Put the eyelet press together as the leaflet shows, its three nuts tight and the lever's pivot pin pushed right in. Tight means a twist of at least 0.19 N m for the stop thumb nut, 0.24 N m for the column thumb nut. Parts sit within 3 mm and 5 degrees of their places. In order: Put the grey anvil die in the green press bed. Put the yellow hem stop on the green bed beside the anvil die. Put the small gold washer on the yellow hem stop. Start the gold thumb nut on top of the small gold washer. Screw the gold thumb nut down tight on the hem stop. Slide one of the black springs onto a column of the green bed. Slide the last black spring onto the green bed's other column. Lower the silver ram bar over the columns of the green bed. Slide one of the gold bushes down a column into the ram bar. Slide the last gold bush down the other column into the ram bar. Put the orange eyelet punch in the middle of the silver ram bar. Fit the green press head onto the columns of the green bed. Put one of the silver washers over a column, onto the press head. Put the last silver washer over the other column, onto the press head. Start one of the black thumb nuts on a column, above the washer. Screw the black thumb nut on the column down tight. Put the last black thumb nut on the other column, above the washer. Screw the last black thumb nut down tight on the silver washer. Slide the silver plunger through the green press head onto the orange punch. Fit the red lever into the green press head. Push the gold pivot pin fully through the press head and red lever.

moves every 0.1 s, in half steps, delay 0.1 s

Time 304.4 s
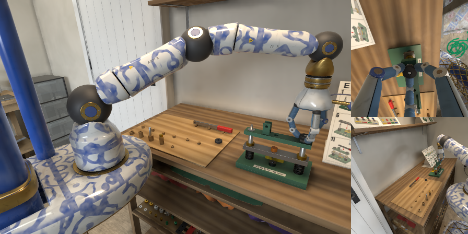C522 R593576383500600500401500485025t500481646i517511646m481511646e514508400

R500500498
hold
R500500498500500500500
hold
Rt499509496i487494494m514492493
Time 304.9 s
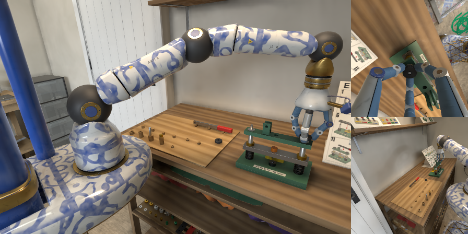C522 R593576383500600500401500517026t500480646i518511647m481512647e514509401

Rt500503499i495498498m505497498
Rt500499500i501500500m499500500
Rt500499500i501500500m499500500
Rt500498500i501500500m499500500
Rt500498500i502501500m499501500
Rt500495500i505502500m497502500
Rt500495500m496502500
Rm497501500
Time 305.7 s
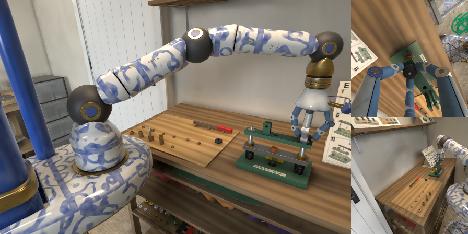C522 R593576383500600500401500517036t500475646i522513647m477514647e514509401

Rm500499500
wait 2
R500498500500494500500
R500496500500458500500
R500494500500414500500
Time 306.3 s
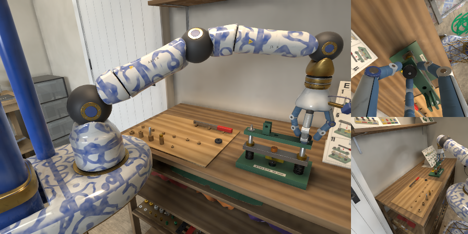C522 R593576383500600500401500515038t500473646i523514647m477514647e514509401

R500494500500392498500
R500496500500388498500
R498498502498388500500
R500498500500388500500
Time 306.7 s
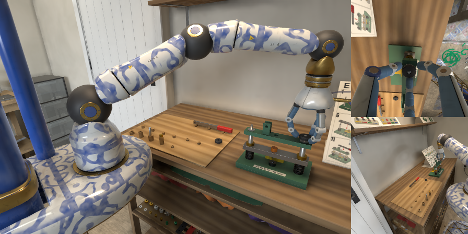C522 R593575383500600500423500436038t500473646i524514647m477513647e513505398

R500500500500388498500e500492492
R500500500500388498500
R500500502500388500500
R500498500500388500500
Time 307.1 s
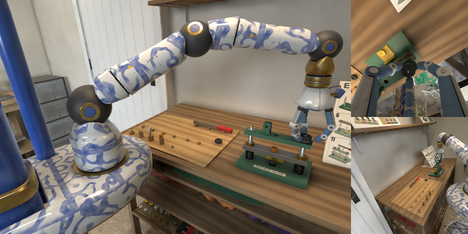C522 R593575383501600500498500400038t500473646i524514647m477513647e513503396

R500500500500388500500
R498500500500388498500
R500498500500388498500
R500498500500388500500
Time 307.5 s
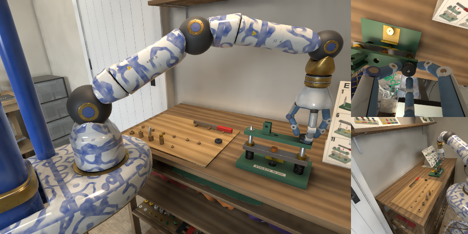C522 R593575383501600501574500433038t500473646i524514647m477513647e513501392

R500500500500388500500
R500500500500388500500
R500500500500388500500e500500490
R500500500500388500500
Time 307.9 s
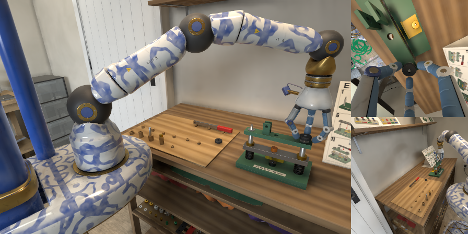C522 R593575383500600501599500512038t500473646i524514647m477513647e513501389

R500500500500388500500
R500498500500388498500
R498500500500388498500
R498500502500388500500
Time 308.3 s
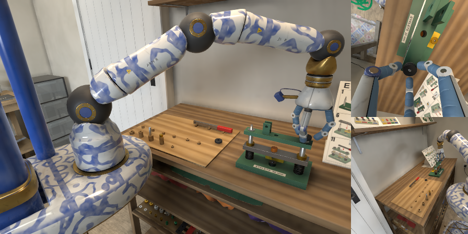C522 R593575383500600501564500577038t500473646i524514647m477513647e513500386

R500498500498388500500
R500500500500388500500
R500500502500388500500
R500500500500390498500
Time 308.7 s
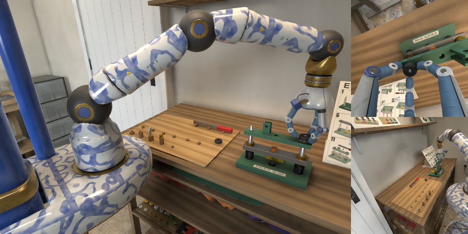C522 R593575383499600500484500599038t500473646i524514647m477513647e513500383

R500498500500390498500
R500498500500388498500
R500502500500388500500
R500504500500394500500
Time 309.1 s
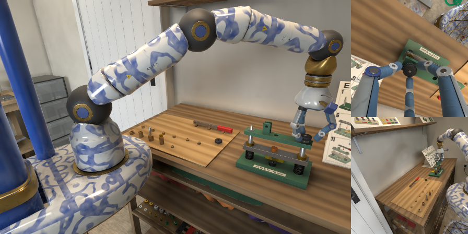C522 R593575383500600500415500553038t500473646i524514647m477513647e513499379

R500504502500430498500
R500502500500474498500
hold
hold
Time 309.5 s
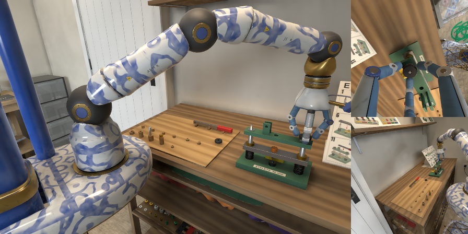C522 R593576383500600500400500503038t500473646i524514647m477513647e513499376

R496498499t500502500i497498500m502499500
Rt500505500i495497500m505497500
R498498500i495497500
R500500500500508500500t500505500i495497500m505497500
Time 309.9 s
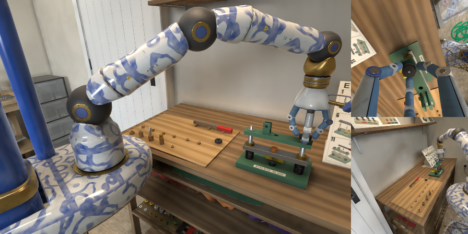C522 R593576383500600500400500504033t500476647i521512647m479512647e513498376

R498500500500548500500t500499500i495497500m505497500
R498500500500590502500t500502499i498499499m502498499
R500500500500608502500t500507497i492497496m508494496
R502500500500612502500t500512495i486495493m513491492
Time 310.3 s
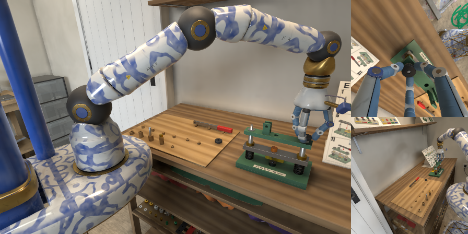C522 R592576383500600500412500548027t500477647i518509647m482511648e513498379

R500500500500612500500t500514494i483493491m517488490
R500498500500612500500i483493491
R500498500500612500500t500512495
R500498500500612502500i483494492m515487491e501504523
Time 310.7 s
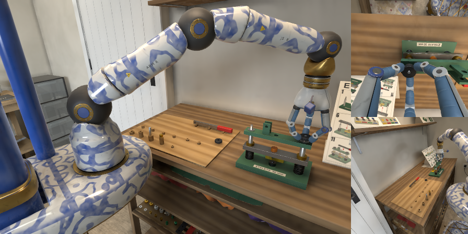C522 R593576383500600500478500598025t500480646i518508646m483512647e513498382

R500498498500612502500
R500498498500612500500
R500498498500612500500
R500498498500612500500
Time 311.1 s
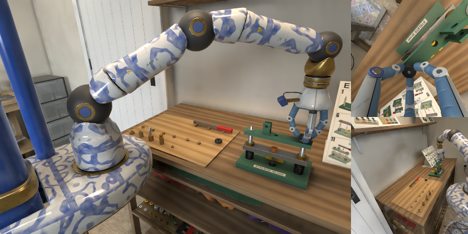C522 R593576384500600500559500581025t500480646i517509646m482511647e513499387

R498498498500612500500t500511495i482494491
R498498498500612500500
R498498498502612502500
R499498496502614502500
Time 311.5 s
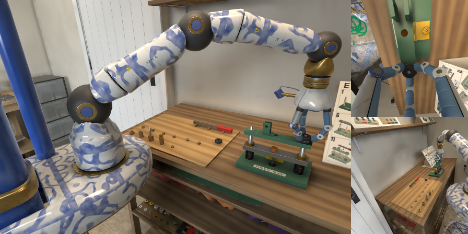C522 R593576384500600500600500508025t500480646i517509646m482511647e513500390

R499498496500614502500
R497498497500612500500i482495491m516486490e499506524
R497498497500612500500
R497498497500612502500
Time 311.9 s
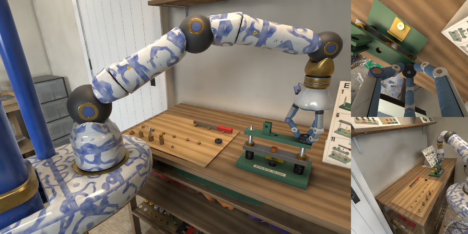C522 R593576384501600501571500430025t500480646i517509646m482511647e513502394

R497498497500612502500
R497498497500612500500
R496498499500612500500
R496498499500612502500
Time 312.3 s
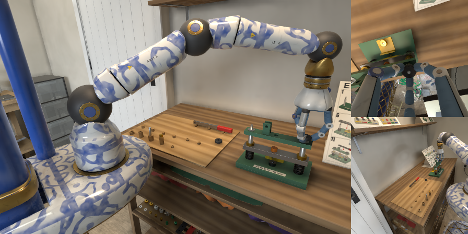C522 R593576383501600500505500400025t500479646i517509646m482511647e513503396

R496498499500612502500i482496491m515486490
R496498499500612500500
R496498501500612500500
R496498501500612502500
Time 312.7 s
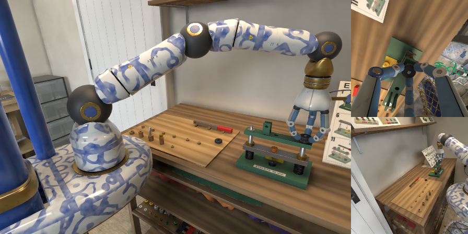C522 R593576383501600500428500431025t500479646i516509646m481510647e513505399

R498498502500612502500
R498498502500604500500e503514513
R498498502500564500500i484496492m517488490
R500498502500522500500
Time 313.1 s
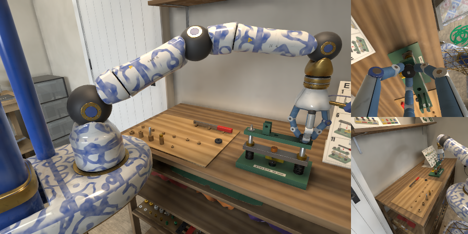C522 R593576383500600499400500507025t500479646i516510646m481510647e513508401

hold
R500498502500500500500
hold
Rt500509497i488496495m513491493
Rt500503499i496499498m505497498
Rt500499500i501500500m499500500
Rt500499500i501501500m499500500
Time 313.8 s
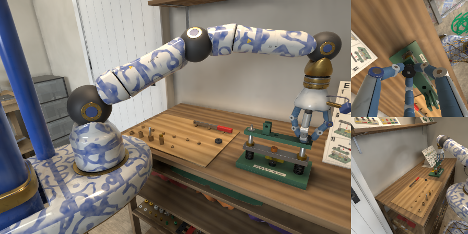C522 R593576383500600499401500517029t500477646i518510646m480511647e513508402

Rt500498500i501501500m498500500
Rt500498500i501501500m498501500
Rt500497499i502502499m497502499
Ri502502499m498501500
Rt500499500
Ri502501500m499501500
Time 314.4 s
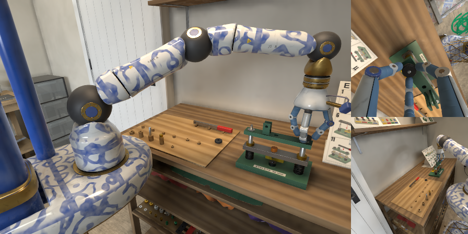C522 R593576383500600499401500517035t500474646i521512646m477512647e513508402

Rt500499501i502501501
Ri502501501
R500498500500492500500
R500494500500452500500
R500492500500410500500i501500500
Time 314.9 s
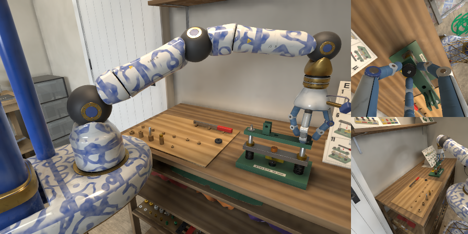C522 R593575383500600499400500510037t500473647i523514646m476513647e513508401

R500494500500392500500
R500498500500390500500
R500500500500388498500
R498500500500388498500e497488495
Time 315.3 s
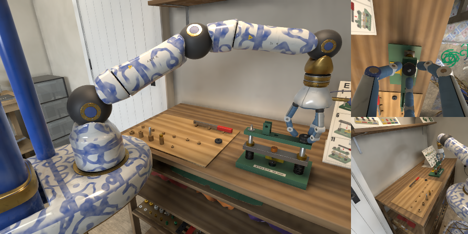C522 R593575383500600499424500434038t500473647i523513646m476513647e513504399

R498498500500388500500
R500500500500388500500
R500500498500388500500
R500500500500388500500
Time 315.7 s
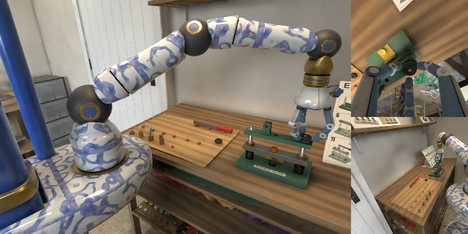C522 R593575383500600500500500400038t500473647i523513646m476513647e512503396

R500498500500388498500
R500498500500388498500
R500500500500388500500
R502500502500388500500
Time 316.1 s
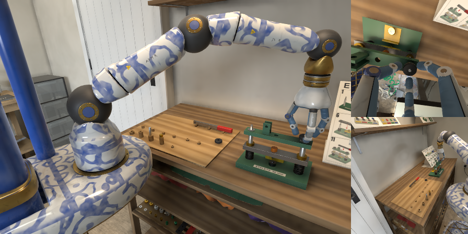C522 R592575383501600500568500427038t500473647i523513646m476513647e512501393

R500500500500388500500
R500498500500388500500
R500498500500390500500e500498490
R500500500500390500500
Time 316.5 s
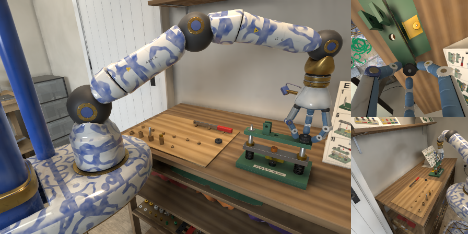C522 R593575383500600500599500514038t500473647i523513646m476513647e512500389

R500500502500388500500
R500500500500388500500
R498500500500388500500
R498500500500388498500
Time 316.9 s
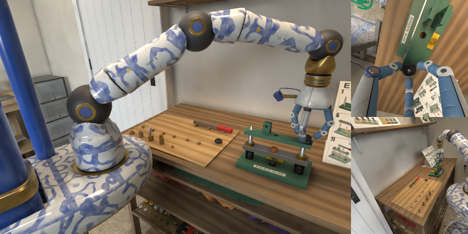C522 R593575384499600500555500584038t500473647i523513646m476513647e513499385

R500500500500388498500
R500498500500388500500
R500500500500388500500
R500500500500388498500
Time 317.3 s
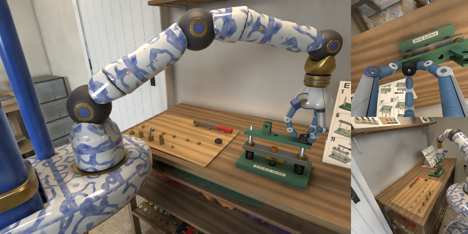C522 R593575383499600500472500596038t500473647i523513646m476513647e513499381

R500498500500388498500
R500500500498388498500
R500504502500388500500
R500504500500396500500
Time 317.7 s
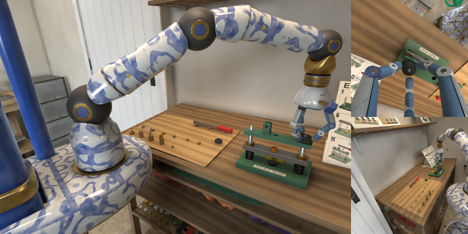C522 R593575383500600499414500551038t500473647i523513646m476513647e513498379

R500504500500436498500
hold
R500498500500498500500
hold
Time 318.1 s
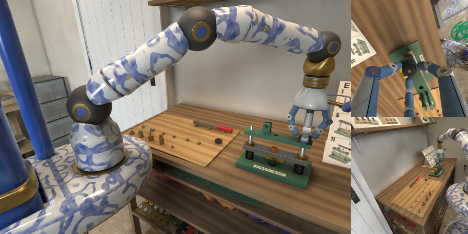C522 R593576384500600500400500504038t500473647i523513646m476513647e513498376

hold
R498500498t500503500i498499500m503499500
R498502498t500505500i496498500m504498500
R500502498t500505500i496498500m504498500
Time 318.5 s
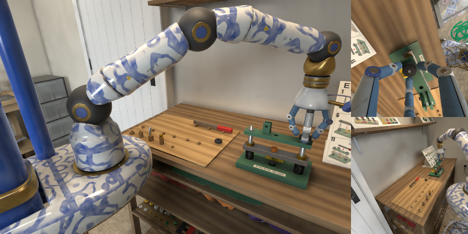C522 R593576383500600500400500504035t500475647i523513646m478513647e513498376

R500500500500508500500i496498500m504498500
R500500500500548500500t500499500i496497500m504498500e499500516
R500500500500590500500i496497500m505498500
R500500500500608502500t500502500i499500500m501499500
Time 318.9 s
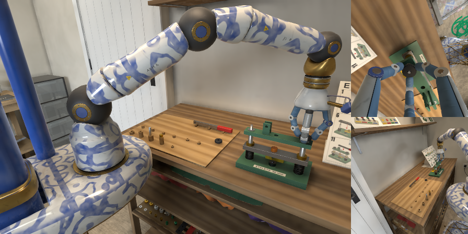C522 R593576383500600500402500520029t500477647i519511647m481511647e513498378

R500500500500610502500t500507498i493498497m506495497
R500500500500612500500t500512495i487494493m512491493
R500500500500612500500t500513494i483492491m517488490
R502500500500612502500
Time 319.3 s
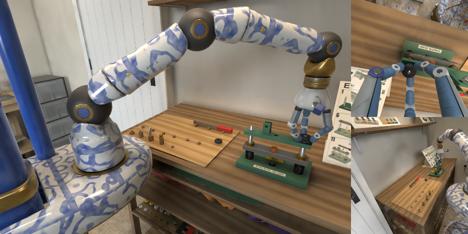C522 R592576383500600500458500591025t500480646i518508646m483512647e513499382

R502498500500612502500
R500498498500612500500
R500498498500612500500i483494492m515488491
R500498498500612500500
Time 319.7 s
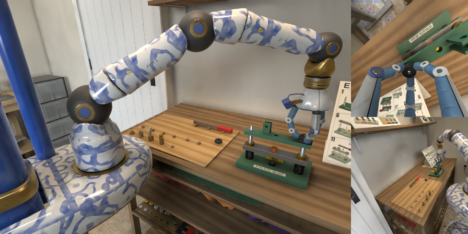C522 R593576383500600500541500591025t500480646i518508646m483513646e513500386

R500498498500612500500
R500498498500612500500
R500498498500612502500
R498498498500612502500i482495491
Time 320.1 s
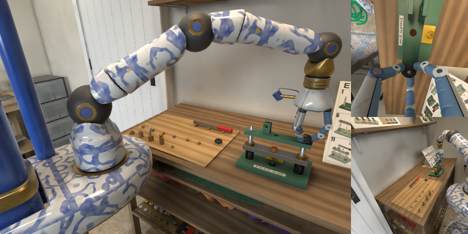C522 R593576384500600500596500529025t500480646i518508646m483513646e513500389

R498498498500612500500e499504522
R498498498500612500500
R498498498500612500500
R498498498500612500500
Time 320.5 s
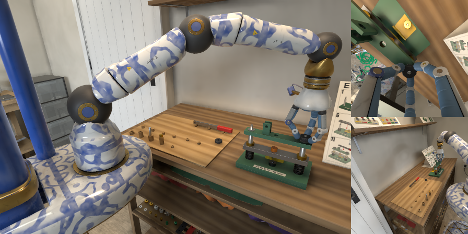C522 R593576384500600500585500447025t500480646i518508646m483512646e513502393

R497498497500612500500
R497498497500612502500
R497498497500612502500
R497498497500612500500
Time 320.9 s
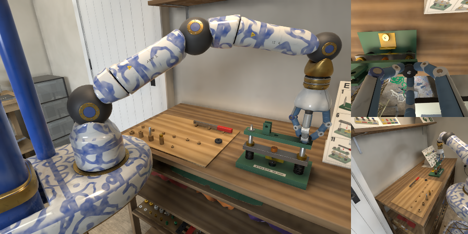C522 R593576383500600500526500403025t500480646i518508646m483512646e513503395

R496498499500612500500
R496498499500612500500i482496492
R498498500500612502500e503516515
R498498500500612502500
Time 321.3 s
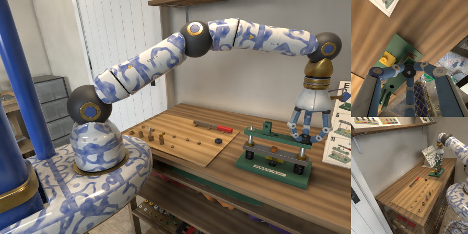C522 R593576383501600500436500423025t500480646i518508646m483512646e513506399

R498498500500612500500
R498498502500612500500
R498498502500604500500
R498498500500564500500
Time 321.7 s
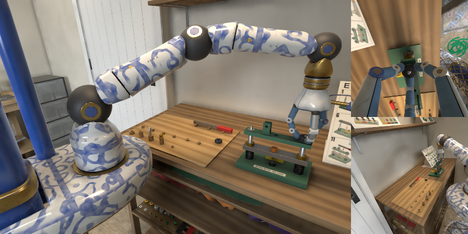C522 R593576383500600499400500497025t500480646i517509646m483512646e513508401

R500498500500522500500
hold
hold
hold
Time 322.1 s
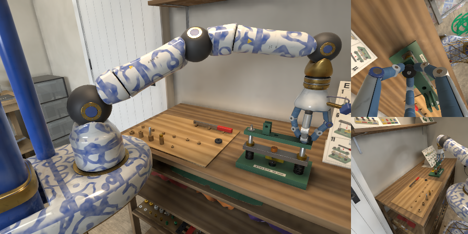C522 R593576383500600499401500516025t500480646i517509646m482512646e513508402

hold
R500498502
hold
R500496502
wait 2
Rt500506497i491497496m508495496
Rt500500501i499500500m501500500
Rt500499500i501500500m499500500
Rt500499500i501501500m499500500
Rt500498499i501501499m498501499
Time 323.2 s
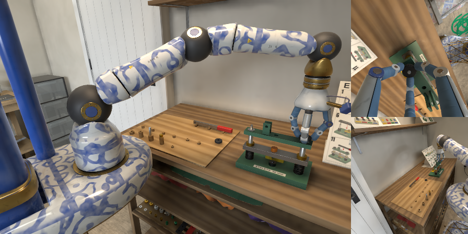C522 R593576383500600499401500516029t500478647i520510647m481513647e513508402

Rt500498499i501502499
Rt500497500i502502500m497502500
Rt500498500i502502500
hold
Rt500499500i501501500m498500500
Rt500499500i501501500
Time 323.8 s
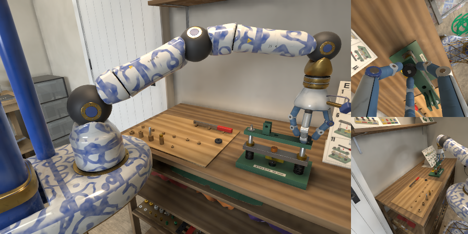C522 R593576383500600499401500516036t500474646i523512646m477514646e513508402

Rm499499500
R500498500500476500500t500499500
R500494500500430500500e499496496
R500492500500398500500
R500496500500390500500i500501500
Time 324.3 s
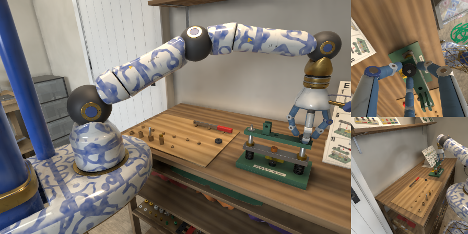C522 R593575383500600499402500481038t500473646i523513646m477514646e513507401

R498500500500388500500
R498500500500388498500
R500498500500388498500
R500498498500388500500
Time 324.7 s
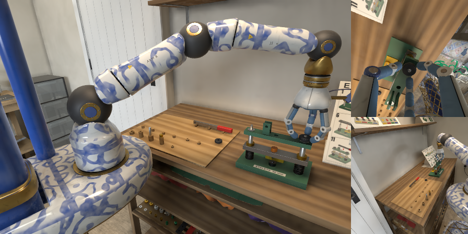C522 R593575383501600500441500419038t500473646i523514646m477514646e513504399

R500500498500388500500e500494490
R500500500500388500500
R500500502500388500500
R500500500500388498500
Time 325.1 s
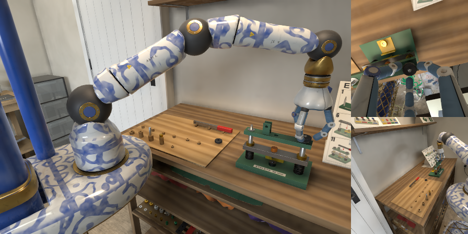C522 R593575383500600500532500405038t500473646i523514646m477514646e513502395

R500498500500388498500
R500498500500390500500
R500500500500390500500
R500500500500388500500
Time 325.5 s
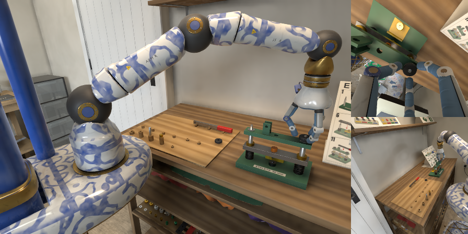C522 R593575383500600500592500462038t500473646i523514646m477514646e512500391

R500498500500388500500
R500500500500388500500
R498500500500388500500
R498500500500388500500
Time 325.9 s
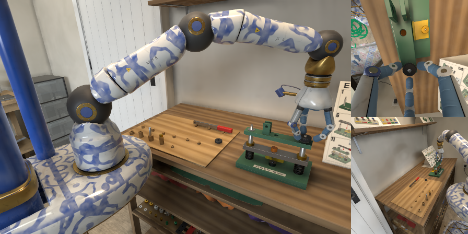C522 R593575383500600500589500545038t500473646i523514646m477514646e513499387

R500500500500388500500e500500492
R500500500500388498500
R500500500500390498500
R500498500500390500500
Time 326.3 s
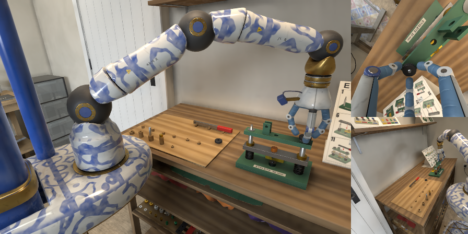C522 R593575383500600500525500597038t500473646i523514646m477514646e513499384

R500498502500388500500
R500500500500388498500
R500500498500388498500
R500500500498388500500
